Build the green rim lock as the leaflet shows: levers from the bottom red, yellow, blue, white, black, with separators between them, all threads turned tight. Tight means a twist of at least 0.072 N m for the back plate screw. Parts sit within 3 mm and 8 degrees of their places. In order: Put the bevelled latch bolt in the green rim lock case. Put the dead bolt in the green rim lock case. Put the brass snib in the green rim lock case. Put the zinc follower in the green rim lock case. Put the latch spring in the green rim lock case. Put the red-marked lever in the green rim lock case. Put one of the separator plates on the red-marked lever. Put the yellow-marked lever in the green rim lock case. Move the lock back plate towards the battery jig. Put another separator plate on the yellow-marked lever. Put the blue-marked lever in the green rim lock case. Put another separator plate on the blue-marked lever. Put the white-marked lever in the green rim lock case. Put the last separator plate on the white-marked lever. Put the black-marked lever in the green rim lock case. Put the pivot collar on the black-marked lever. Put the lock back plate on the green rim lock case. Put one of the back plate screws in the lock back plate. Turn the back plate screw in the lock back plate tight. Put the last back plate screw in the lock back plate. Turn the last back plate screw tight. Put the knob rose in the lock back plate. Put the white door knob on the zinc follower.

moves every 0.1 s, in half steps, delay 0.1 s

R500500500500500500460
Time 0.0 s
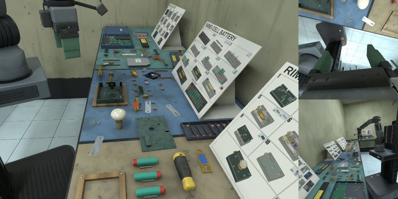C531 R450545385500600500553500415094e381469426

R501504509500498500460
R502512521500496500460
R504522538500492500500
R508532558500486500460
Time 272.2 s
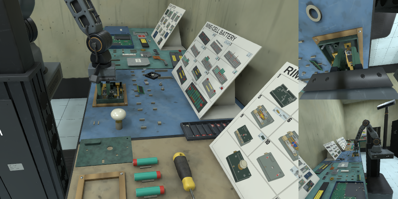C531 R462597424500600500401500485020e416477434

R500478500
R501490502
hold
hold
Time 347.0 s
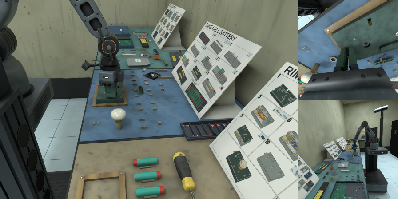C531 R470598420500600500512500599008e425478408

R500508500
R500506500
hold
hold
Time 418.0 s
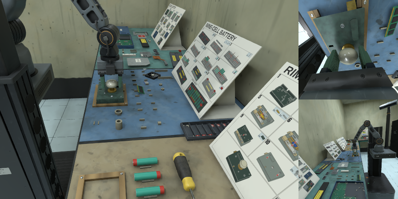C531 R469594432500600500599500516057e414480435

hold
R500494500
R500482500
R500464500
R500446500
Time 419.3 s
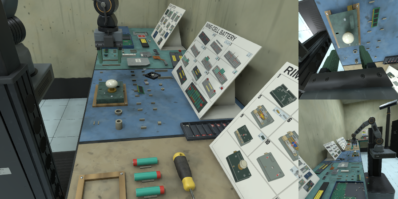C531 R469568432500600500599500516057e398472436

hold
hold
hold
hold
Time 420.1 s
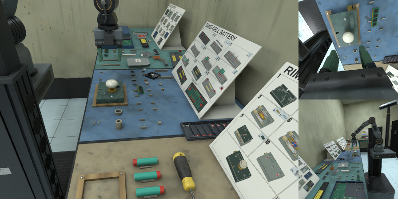C531 R469567432500600500599500516057e397472436

hold
hold
hold
hold
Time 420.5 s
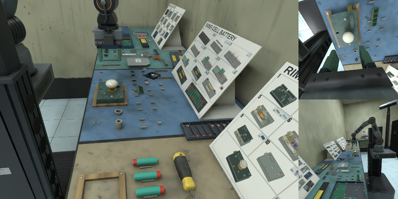C531 R469567432500600500599500516057e397472436

done
